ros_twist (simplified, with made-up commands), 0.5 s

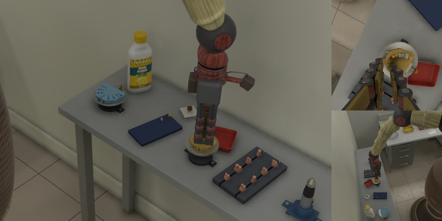R 383 -497 99, 1 0 -100, 98 18 1, 11. Camera -582 -682 947, 75 22 -63, 32 -95 5

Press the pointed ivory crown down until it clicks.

twist: {linear: {x: 0.000, y: -0.001, z: -0.001}, angular: {x: 0.00, y: 0.00, z: 0.00}}
gripper: {position: 0.000}
